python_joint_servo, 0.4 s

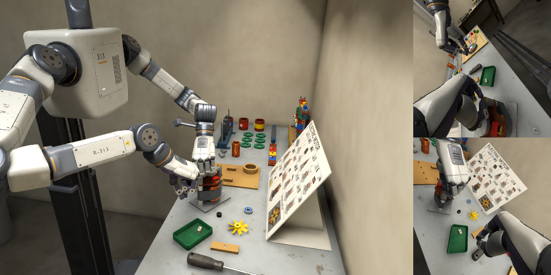R joints 34 64 -57 127 43 -57 32, 442 -202 178, -2 -1 -100, 86 50 -2, 0, tips 13 38 123, 19 48 125, 7 44 68, -10 41 61, -21 40 55. L joints 41 27 -64 105 58 -63 -23, 440 -16 132, 6 1 -100, -10 99 1, 0, tips 17 -36 105, 18 -57 107, 6 -43 72, -10 -40 64, -21 -39 57. Torso joints 904. Base. Camera 668 -846 644, -22 89 -39, 97 24 -1
right.servo_j([0.597, 1.112, -0.989, 2.216, 0.756, -0.994, 0.557])
right.gripper.move(0.000)
right.move_thumb(0.013, 0.038, 0.123)
right.move_index(0.019, 0.048, 0.125)
right.move_middle(0.007, 0.044, 0.068)
right.move_ring(-0.010, 0.041, 0.061)
right.move_little(-0.021, 0.040, 0.055)
left.servo_j([0.707, 0.480, -1.113, 1.832, 1.020, -1.101, -0.407])
left.gripper.move(0.000)
left.move_thumb(0.017, -0.036, 0.105)
left.move_index(0.018, -0.057, 0.107)
left.move_middle(0.006, -0.043, 0.072)
left.move_ring(-0.010, -0.040, 0.064)
left.move_little(-0.021, -0.039, 0.057)
torso.move(0.904)
base.move(0.000, 0.000, 0.000)

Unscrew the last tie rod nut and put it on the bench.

right.move_thumb(0.014, 0.042, 0.122)
right.move_index(0.019, 0.051, 0.125)
left.servo_j([0.473, 0.354, -1.030, 2.005, 0.223, -1.384, 0.536])
left.move_thumb(0.018, -0.040, 0.104)
left.move_index(0.020, -0.051, 0.105)
left.move_middle(0.006, -0.043, 0.067)
left.move_ring(-0.010, -0.041, 0.060)
left.move_little(-0.021, -0.040, 0.055)
